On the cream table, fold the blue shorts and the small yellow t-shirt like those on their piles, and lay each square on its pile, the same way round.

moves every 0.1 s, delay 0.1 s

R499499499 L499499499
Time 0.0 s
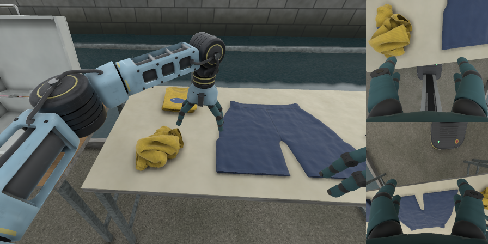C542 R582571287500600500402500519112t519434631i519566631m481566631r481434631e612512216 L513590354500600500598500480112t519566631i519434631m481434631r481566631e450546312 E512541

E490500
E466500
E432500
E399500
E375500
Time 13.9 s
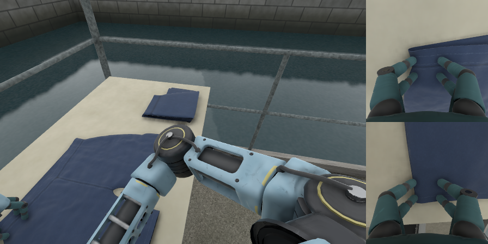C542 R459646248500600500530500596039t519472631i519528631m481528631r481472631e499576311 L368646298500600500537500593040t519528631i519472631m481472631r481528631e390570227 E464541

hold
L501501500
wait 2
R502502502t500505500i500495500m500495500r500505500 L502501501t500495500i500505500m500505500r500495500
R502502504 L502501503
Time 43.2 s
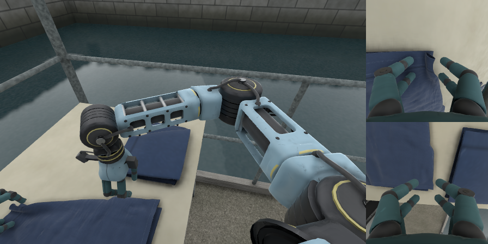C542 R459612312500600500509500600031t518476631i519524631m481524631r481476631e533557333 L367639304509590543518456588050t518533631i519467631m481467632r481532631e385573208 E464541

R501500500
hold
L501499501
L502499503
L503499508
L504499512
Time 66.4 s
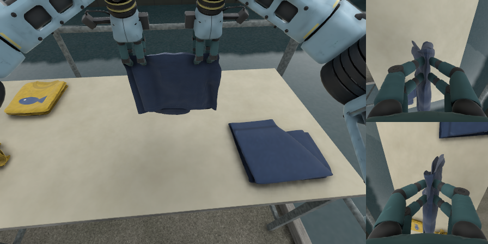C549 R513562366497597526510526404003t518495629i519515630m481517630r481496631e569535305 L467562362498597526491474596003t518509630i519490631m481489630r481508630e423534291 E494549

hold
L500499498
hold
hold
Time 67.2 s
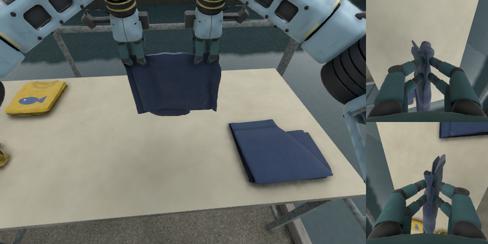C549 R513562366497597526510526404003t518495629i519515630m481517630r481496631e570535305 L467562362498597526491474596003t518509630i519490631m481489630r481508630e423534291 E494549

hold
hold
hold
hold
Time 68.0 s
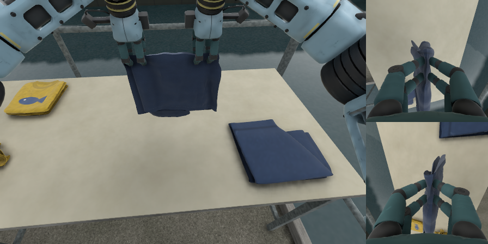C549 R513562366497597526510526404003t518495629i519515630m481517630r481496631e569535305 L467562362498597526491474596003t518509630i519490631m481489630r481508630e423534291 E494549

hold
hold
hold
hold
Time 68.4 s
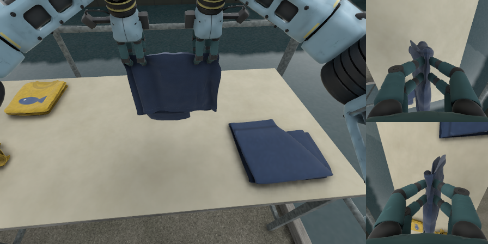C549 R513562366497597526510526404003t518495629i519515630m481517630r481496631e569535305 L467562362498597526491474596003t518509630i519490631m481489630r481508630e423534291 E494549

hold
hold
hold
hold
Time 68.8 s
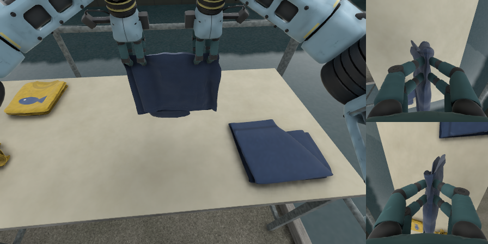C549 R513562366497597526510526404003t518495629i519515630m481517630r481496631e569535305 L467562362498597526491474596003t518509630i519490631m481489630r481508630e423534291 E494549

hold
hold
hold
hold
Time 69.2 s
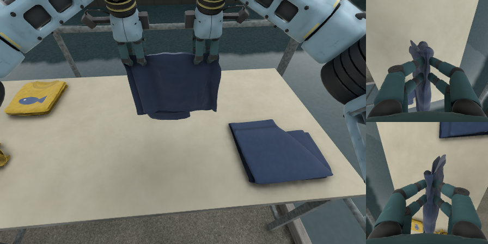C549 R513562366497597526510526404003t518495629i519515630m481517630r481496631e569535305 L467562362498597526491474596003t518509630i519490631m481489630r481508630e423534291 E494549

hold
hold
hold
hold
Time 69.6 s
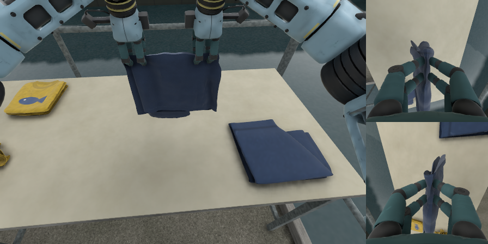C549 R513562366497597526510526404003t518495629i519515630m481517630r481496631e569535305 L467562362498597526491474596003t518509630i519490631m481489630r481508630e423534291 E494549

hold
hold
hold
hold
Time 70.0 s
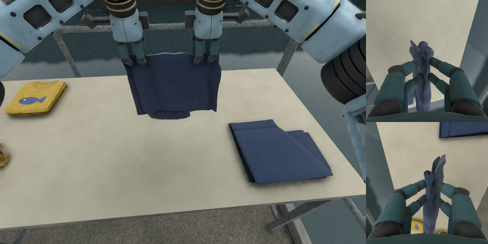C549 R513562366497597526510526404003t518495629i519515630m481517630r481496631e569535305 L467562362498597526491474596003t518509630i519490631m481489630r481508630e423534291 E494549

hold
hold
hold
hold
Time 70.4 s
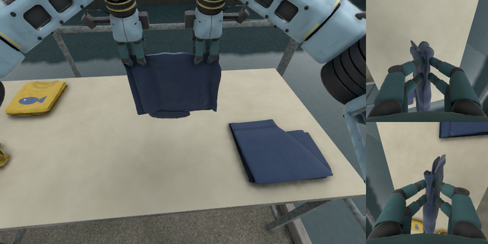C549 R513562366497597526510526404003t518495629i519515630m481517630r481496631e569535305 L467562362498597526491474596003t518509630i519490631m481489630r481508630e423534291 E494549

hold
hold
hold
hold
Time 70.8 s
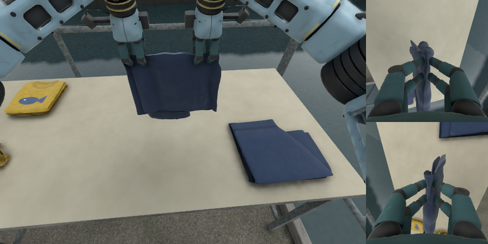C549 R513562366497597526510526404003t518495629i519515630m481517630r481496631e569535305 L467562362498597526491474596003t518509630i519490631m481489630r481508630e423534291 E494549

hold
hold
hold
hold
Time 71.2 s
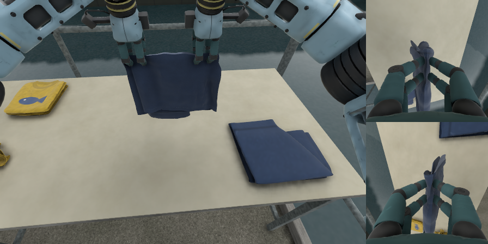C549 R513562366497597526510526404003t518495629i519515630m481517630r481496631e569535305 L467562362498597526491474596003t518509630i519490631m481489630r481508630e423534291 E494549

hold
B500499499
B499492494
R501499499 B497480486
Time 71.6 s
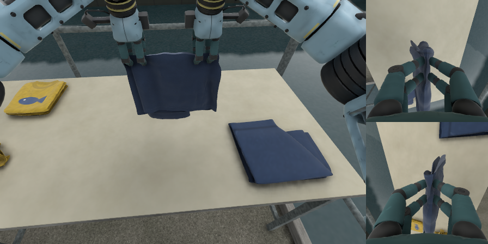C549 R513562366498597526510526404003t518495629i519515630m481517630r481496631e570535305 L467562362498597526491474596003t518509630i519490631m481489630r481508630e423534291 E494549

B494466478
B492455470
B491446464
B490440460
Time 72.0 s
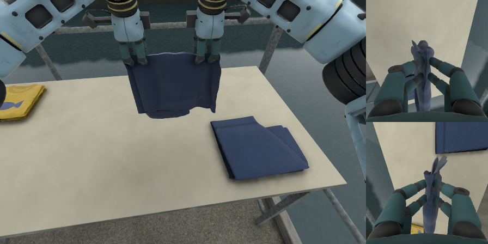C549 R514562366498597526510526404003t518495629i519515630m481517630r481496631e571535305 L468562361498597526491474596003t519509630i519490631m481489630r481508630e424534291 E494549

B489437458
B488438458
B489442460
B491448465
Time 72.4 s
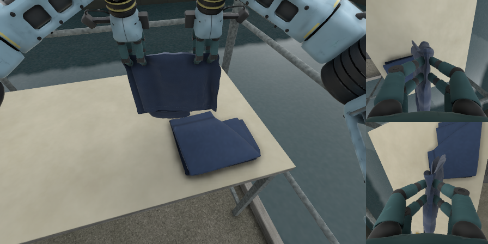C549 R513562366497597526510526404003t518495629i519515630m481517630r481496631e565535306 L467562361498597525491474596003t519509630i519490631m481489630r481508630e418534289 E494549

B493457471
B494468479
B497481487
hold
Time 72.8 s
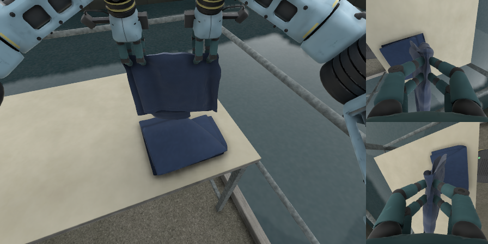C549 R512562366497597526510526404003t518495629i519515630m481517630r481496631e566535305 L466562362497597526491474596003t519509630i519490631m481489630r481508630e419534290 E494549

hold
R497499499
hold
hold
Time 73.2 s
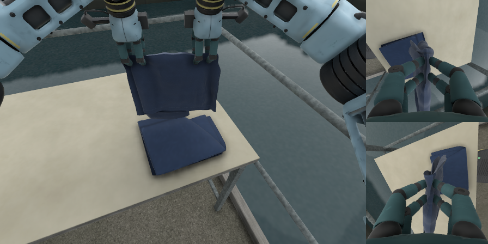C549 R513562366498597526510526404003t518495629i519515630m481517630r481496631e571535305 L467562362498597526490474596003t519509630i519490631m481489630r481508630e424534291 E494549

hold
hold
hold
hold
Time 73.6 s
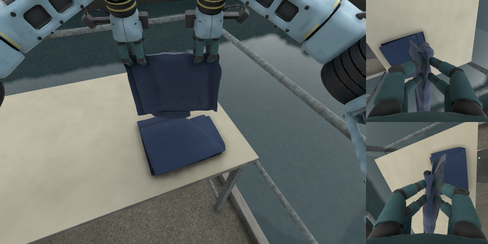C549 R513562366497597526510526404003t518495629i519515630m481517630r481496631e569535305 L467562362498597526491474596003t519509630i519490631m481489630r481508630e423534291 E494549

hold
hold
hold
hold
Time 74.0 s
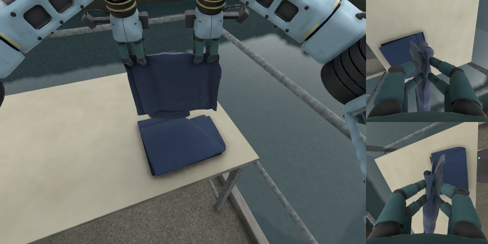C549 R513562366497597526510526404003t518495629i519515630m481517630r481496631e570535305 L467562362498597526491474596003t519509630i519490631m481489630r481508630e423534291 E494549

R499499500 L499499499
R496500506502498500500 L497500502502498500500
R492501514504496501500 L494501507504496501500
R487503525507492502500 L489503514507492502500
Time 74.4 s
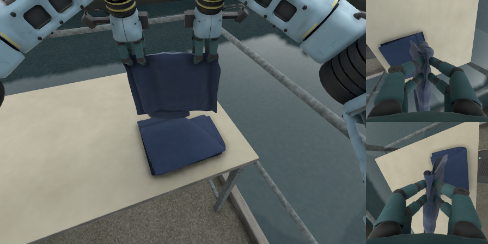C549 R512562367497596527511527404003t518495629i519515630m481517630r481496631e569535305 L467562362497596526489473596003t519509630i519490631m481489630r481508630e423534291 E494549

R482504535509490502500 L485504519509490503500
R479505541511488503500 L483505522511488503500
R478505543512488503500 L482505523511488503500
R477505544512487503500 L482505524512487503500
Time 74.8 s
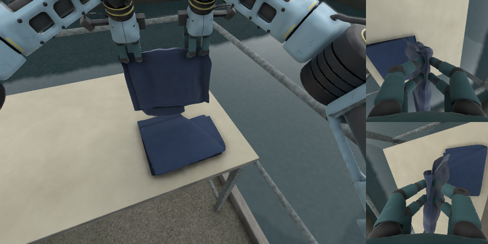C549 R506563379491593534521536409003t518495629i519514630m481517630r481496631e562535306 L462564369491593535479464591003t519509630i519490631m481489630r481508630e423534291 E494549

R478504543512488503500 L483504523512488503500
R481503537511489503500m500471485 L485503519510489503500
R486502528510492502500e438497487 L488502514508492502500
R492501515e449497486 L493501508505495501500
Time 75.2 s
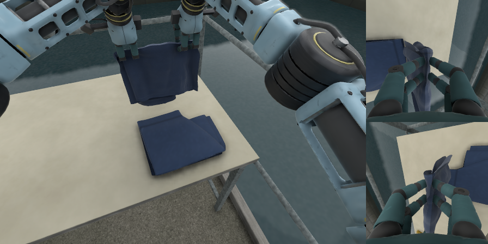C549 R498566395482588543533547418003t518495629i519514630m481517629r481496631e542536304 L456565378482588545468452582003t518510631i519490630m481489630r481508630e424535291 E494549

Re467498489
hold
hold
hold
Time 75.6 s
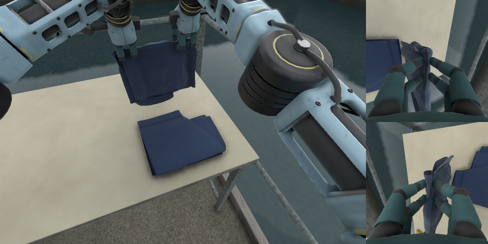C549 R497566397481587546534550420003t518495630i519514630m481517629r481496631e534536302 L455566379481587546466450580003t518510631i519490630m481489630r481508630e424536292 E494549

hold
hold
hold
hold
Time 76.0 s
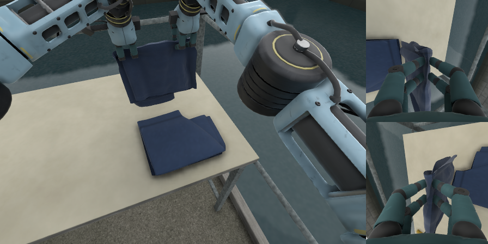C549 R497566397481587546533550420003t518495630i519514630m481517629r481496631e534536301 L455566379481587546467450580003t518510631i519490630m481489630r481508630e424536291 E494549

hold
hold
hold
hold
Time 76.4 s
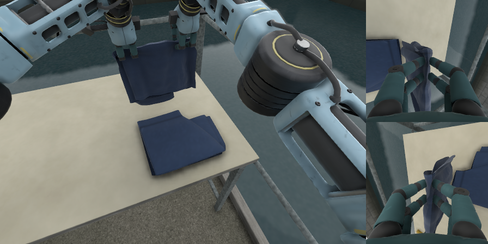C549 R497566397481587546533550420003t518495630i519514630m481517629r481496631e534536301 L455566379481587546467450580003t518510631i519490630m481489630r481508630e424536291 E494549

hold
hold
hold
hold
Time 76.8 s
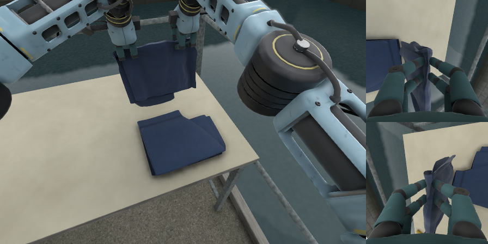C549 R497566397481587546533550420003t518495630i519514630m481517629r481496631e534536301 L455566379481587546467450580003t518510631i519490630m481489630r481508630e424536291 E494549

R502499496500499500500
Re498502499
hold
hold
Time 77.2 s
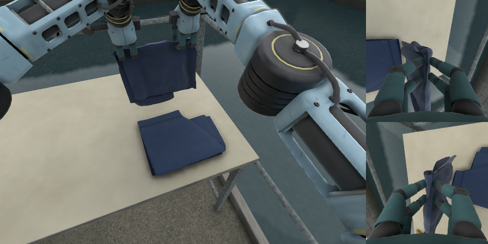C549 R497566397481587546534550420003t518495630i519514630m481517629r481496631e534536301 L455566379481587546467450580003t518510631i519490630m481489630r481508630e424536291 E494549

hold
hold
hold
hold
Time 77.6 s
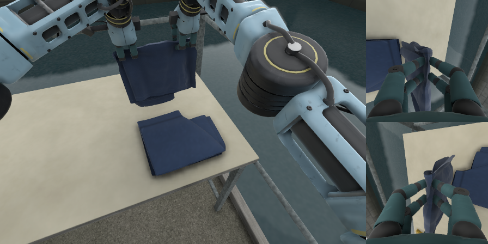C549 R497566397481587546534550420003t518495630i519514630m481517629r481496631e533536301 L455566379481587546467450580003t518510631i519490630m481489630r481508630e424536291 E494549

hold
hold
hold
hold
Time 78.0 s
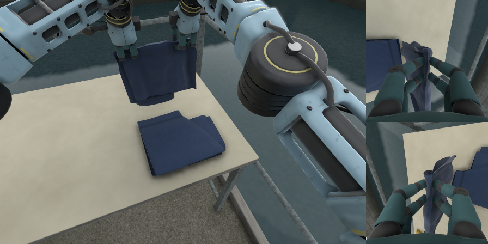C549 R497566397481587546534550420003t518495630i519514630m481517629r481496631e533536301 L455566379481587546467450580003t518510631i519490630m481489630r481508630e424536291 E494549

hold
hold
hold
hold
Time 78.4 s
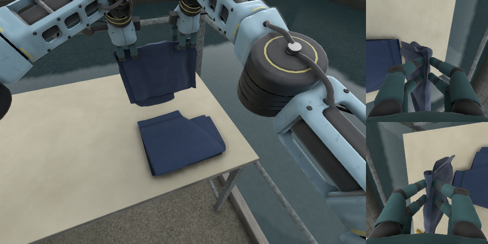C549 R497566397481587546534550420003t518495630i519514630m481517629r481496631e533536301 L455566379481587546467450580003t518510631i519490630m481489630r481508630e424536291 E494549

hold
hold
hold
hold
R501504498501500500500e517502506 L501504498
